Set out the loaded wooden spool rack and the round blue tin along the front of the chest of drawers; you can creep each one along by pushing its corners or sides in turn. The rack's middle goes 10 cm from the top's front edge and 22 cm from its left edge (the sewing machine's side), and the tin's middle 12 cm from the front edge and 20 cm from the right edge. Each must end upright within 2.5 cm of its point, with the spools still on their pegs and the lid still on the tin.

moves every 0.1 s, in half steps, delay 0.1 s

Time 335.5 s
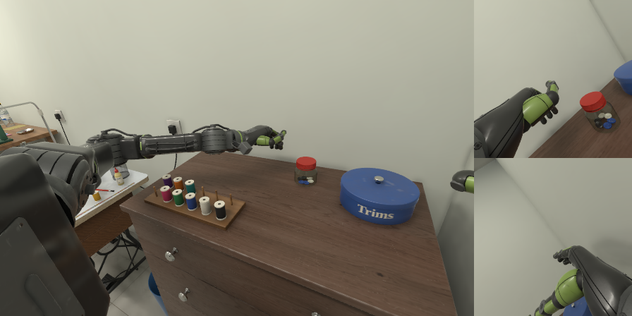C526 R554519290474496596588458522096t515488623i521606624m504606625r487607622l472604602e508595220 L529574419557578526437562453000t554409568i521434625m504436625r487441621l473427612e409552395

L540496513502532488500l502501500
L534494509501530491500
L527496502499526494500l502500500
L522490500499520494500l502499500
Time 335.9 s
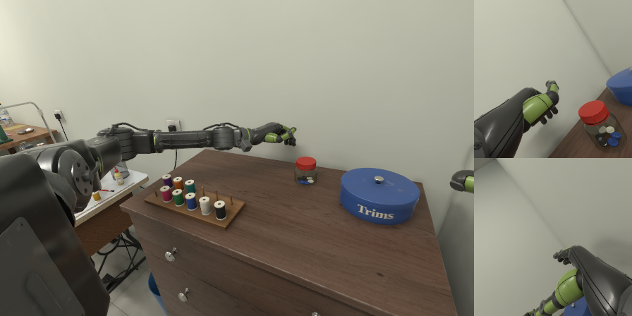C526 R554519290474496596588458522096t515488623i521606624m504606625r487607622l472604602e508595220 L539574422568572513433568469000t555409568i521434625m504436625r487441621l473428612e416549397

L520492496498516496500l502499500
L518492492499514498500
L519490490499512498500
L525490483499510498500l502501500
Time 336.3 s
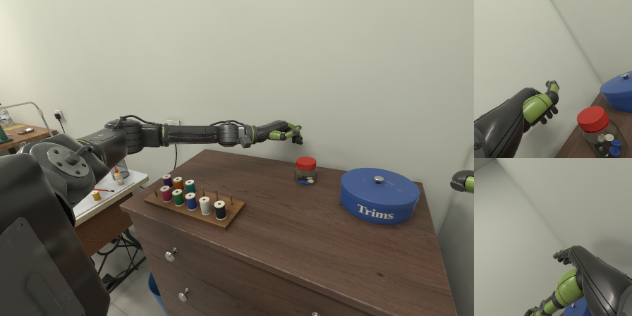C526 R554519290474496596588458522096t515488623i521606624m504606625r487607622l472604602e508595220 L544572422571570503432570478000t555409568i521434625m504436625r487441621l473427612e421545398

L536488472500506500500
L548490460501502502500
L563490449502496504500l502500500
L576490439500492504500l502499500
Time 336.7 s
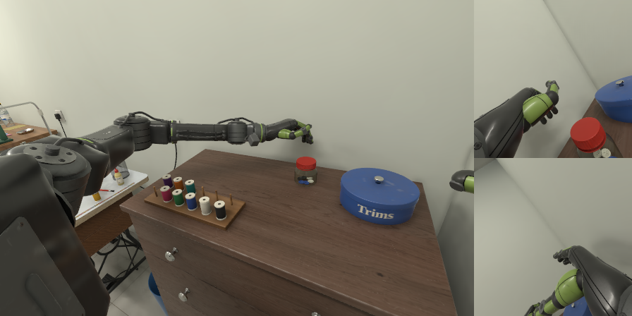C526 R554519290474496596588458522096t515488623i521606624m504606625r487607622l472604602e508595220 L552571417571570500431570481000t554409568i521434625m504436625r487441621l473428612e428543399

L582492437500488504500
L584496436501486506500e586500487
L584498436501486508500l502499500e592500481
L586496437501484506500e597504472
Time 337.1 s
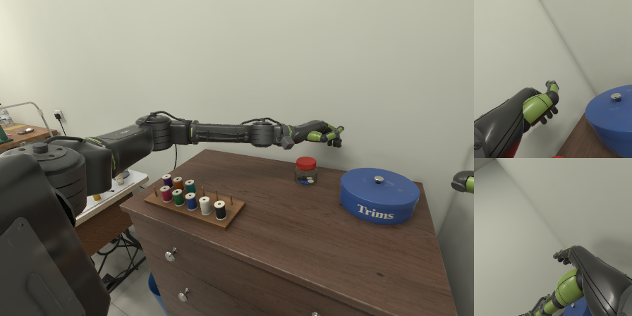C526 R555519290474496596588458522096t515488623i521606624m504606625r487607622l472604602e508595220 L570571404568573504430566475000t554409568i521434625m504436625r487441621l473428612e444544397

L585504438499484507500l502499500e597512463
L585502438499484507500l502501500e598508454
L585504438498484510500
L580504442498486510500l502500500
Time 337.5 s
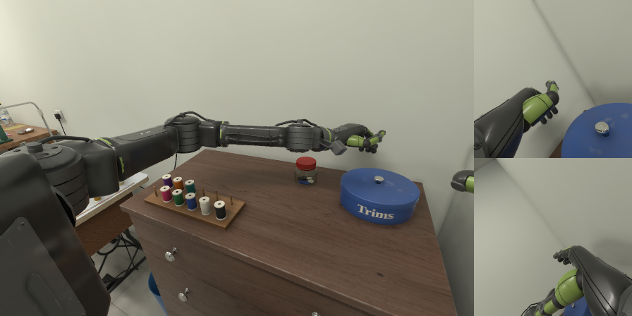C526 R554519290474496596588458522096t515488623i521606624m504606625r487607622l472604602e508595220 L589572391562577511429562466000t554409568i521434625m504436625r487441621l473427612e466545390

L563504454499488507500
L543502469499492503500
L520498485500496500500
hold
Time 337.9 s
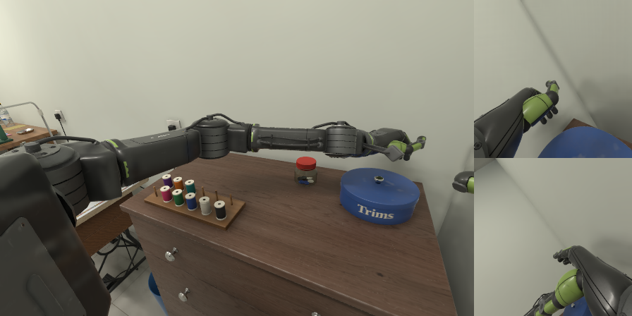C526 R555519289474496596588458522096t515488623i521606624m504606625r487607622l472604602e508595220 L603573382557581514429557458000t555409568i521434625m504436625r487441621l473427612e482545378

Ll502500500
Ll502501500
L498498496
Ll502500500
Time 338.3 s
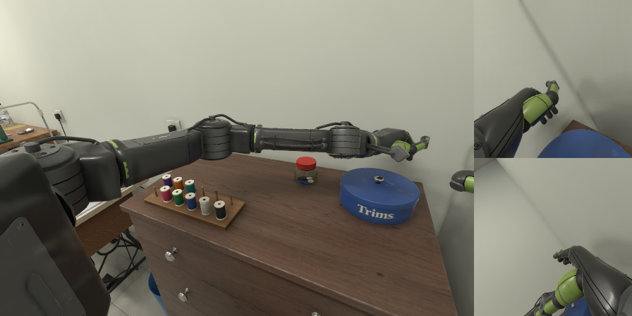C526 R554519290474496596588458522096t515488623i521606624m504606625r487607622l472604602e508595220 L603573382557581515429557458000t554409568i521434625m504436625r487441621l473428612e483545377

Ll502499500
Ll502499500
hold
L497496497
Ll502501500
L498498496
L498504496
L497514497l502500500
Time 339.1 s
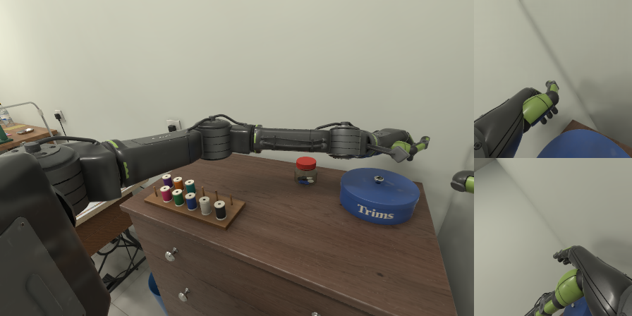C526 R554519290474496596588458522096t515488623i521606624m504606625r487607622l472604602e508595220 L603573381557581515429557458000t554409568i521434625m504436625r487441621l473428612e483545377

L496530500l502499500
L496548500
L493554499502498499500e503526492
L490552498l502499500
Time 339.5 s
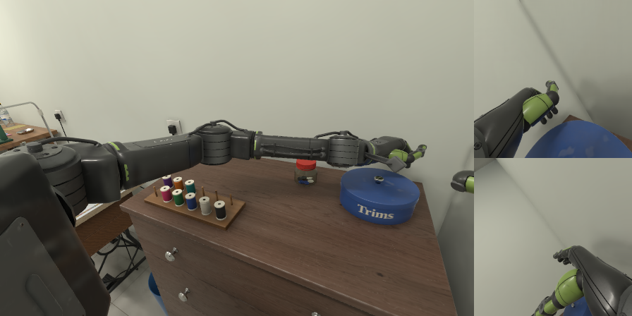C526 R554519290474496596588458522096t515488623i521606624m504606625r487607622l472604602e508595220 L603580381557581515429557458000t554409568i521434625m504436625r487441621l473427612e483549377

L485536491
L477516482l502499500
L466502475l502501500
L456498469499500503500
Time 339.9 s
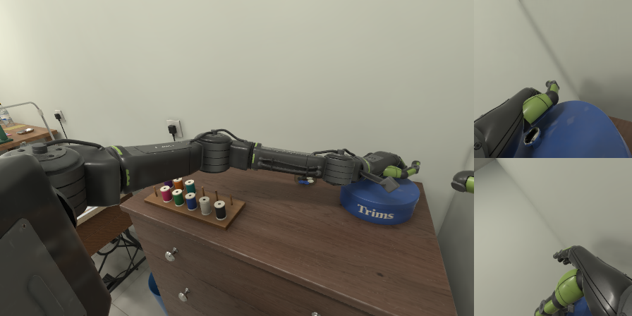C526 R555519290474496596588458522096t515488623i521606624m504606625r487607622l472604602e508595220 L600589380557581516430558458000t555409568i521433626m504436625r487441621l473427612e481553377

L448496464i500502500r501501501l502500500
L444496461499500503500i500503500r501502501e471496523
L442496460i500504499
L442496460499500503500i499504499r501503499
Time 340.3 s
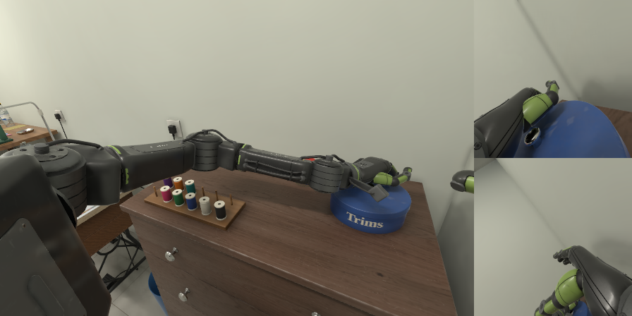C526 R554519290474496596588458522096t515488623i521606624m504606625r487607622l472604602e508595220 L590589373556582516429556457000t554409568i521433626m504436625r488441622l473427612e474554382

L443498459r500503498l502500500
L443498459499500503500i499501499r499501498
L443498459i500498500r498500498l502501500e478498514
L443496459499502503500i501496500r498499498l502500500
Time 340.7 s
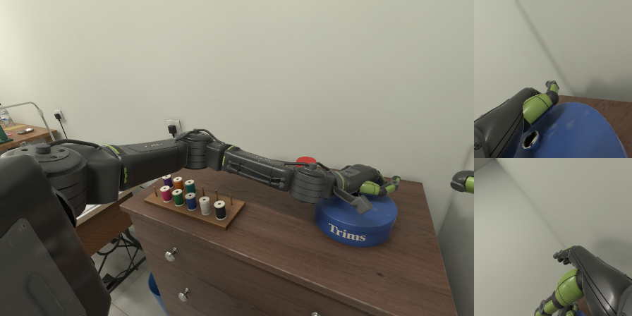C526 R554519290474496596588458522096t515488623i521606624m504606625r487607622l472604602e508595220 L578589364555582515429555457000t554409568i520436625m504436625r488442621l473427612e468555386

L444496461i502495501r499498499
L445496462499500503500i501498501r500498500
L454496468i500500501r502499502l502500500
L468494475498500501500i499503500r503503501
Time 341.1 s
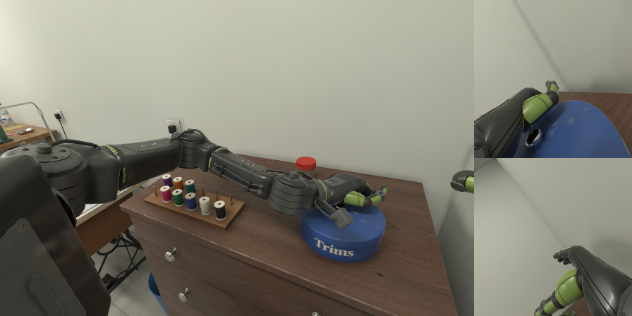C526 R554519290474496596588458522096t515488623i521606624m504606625r487607622l472604602e508595220 L566589356554583514428554457000t554409568i522431625m504436625r486440620l473427612e463555389

L478496483i499505499r503506501
Li499507498r502507500
Li499506498r500507499
Lr498504498l502501500
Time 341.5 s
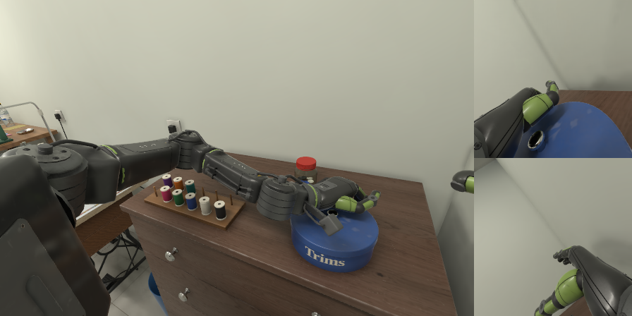C526 R554519290474496596588458522096t515488623i521606624m504606625r487607622l472604602e508595220 L561588353553584513427553456000t554409568i521436625m504436625r490443623l473427612e462556389

Li500500501r497500498
Li501496502r496494499
L499494498t507506506i501488501m500491500r499480500l498499498
L508478503t514522522i501477500m500480500r499468500l499488498e507484501
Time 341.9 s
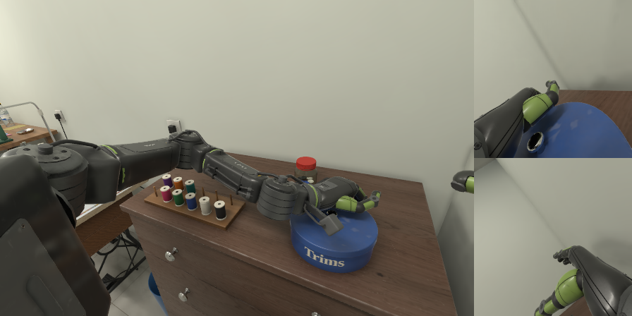C526 R555519290474496596588458522096t515488623i521606624m504606625r487607622l472604602e508595220 L561589353553584513427553457000t555409568i520436625m504436625r487444621l473428612e462556389

L516458506t508546540i500470499m500473500r501465501l499477495
L517432508t481573550i500470499m500468500r502472501l501476494
L514410507t455576537m500477500r502481500l501484494
L511400506t451558517m500486499l500489495e513452501
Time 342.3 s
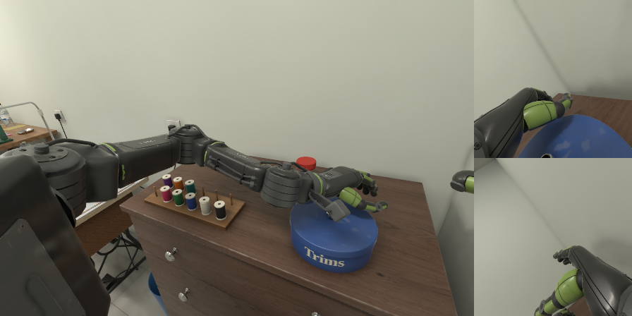C526 R555519290474496596588458522096t515488623i521606624m504606625r487607622l472604602e508595220 L564580354553584513427553456029t565451607i521405626m504408626r487406622l472408608e464551389

L507398506t468534500i500496499m500495499r500493499l500492496
L497398508t489516497
L481404510t495507498m500499500
L455414512
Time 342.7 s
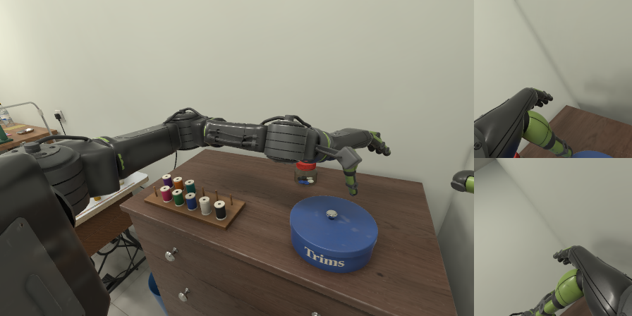C526 R554519290474496596588458522096t515488623i521606624m504606625r487607622l472604602e508595220 L565559356553584513427553456096t518510624i521395624m504394625r488394622l471396603e465542390

L435428515
L420442516
L417456515
L433470511e445482514
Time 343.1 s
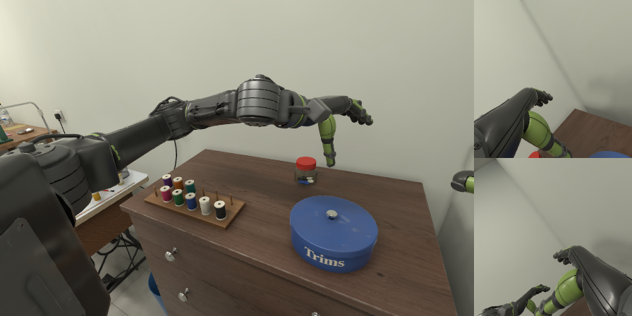C526 R554519290474496596588458522096t515488623i521606624m504606625r487607622l472604602e508595220 L552543359554583513427553457096t515512623i521394624m504393625r488393622l472395602e455536395

L455478506501500502500
L479488502
L493496499
hold
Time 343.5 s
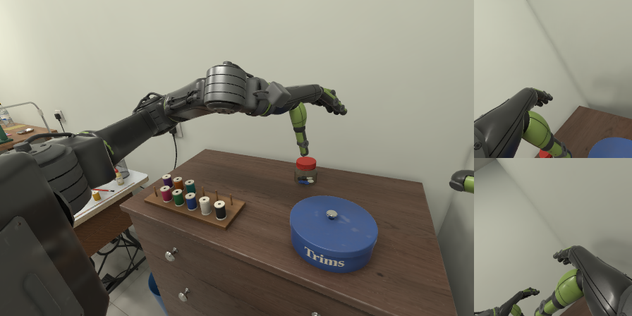C526 R554519290474496596588458522096t515488623i521606624m504606625r487607622l472604602e508595220 L542539362553584513427553457096t515512623i521394624m504393625r488393622l472395602e446533397

hold
hold
hold
hold
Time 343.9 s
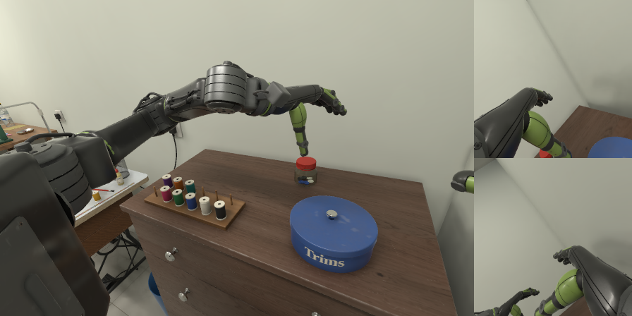C526 R554519290474496596588458522096t515488623i521606624m504606625r487607622l472604602e508595220 L542539362553584513427553457096t515512623i521394624m504393625r488393622l472395602e446533397

L499496498
hold
hold
hold
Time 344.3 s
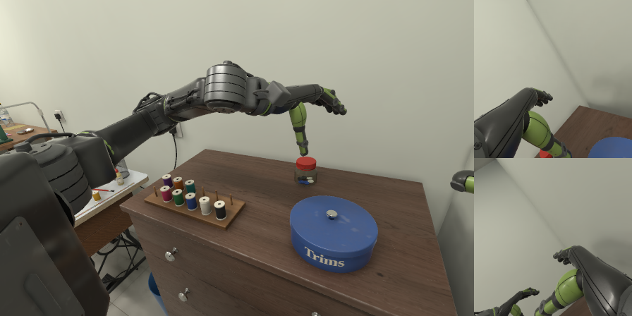C526 R554519290474496596588458522096t515488623i521606624m504606625r487607622l472604602e508595220 L542539362553584513427553457096t515512623i521394624m504393625r488393622l472395602e446533397

done
